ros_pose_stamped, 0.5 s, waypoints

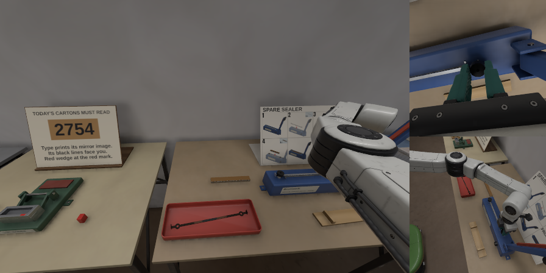R 830 -411 106, 0 0 -100, -15 -99 0, 26. Base. Camera 530 180 514, 83 -14 -54, -17 -99 0
pose: {position: {x: 0.8304, y: -0.4111, z: 0.1063}, orientation: {x: -0.997, y: 0.076, z: -0.001, w: 0.001}}
gripper: {position: 0.0257}
base: {forward: 0.0000, left: 0.0000, turn_left: 0.000}

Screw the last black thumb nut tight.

pose: {position: {x: 0.8296, y: -0.4110, z: 0.1068}, orientation: {x: -0.943, y: 0.334, z: -0.001, w: 0.000}}
gripper: {position: 0.0000}
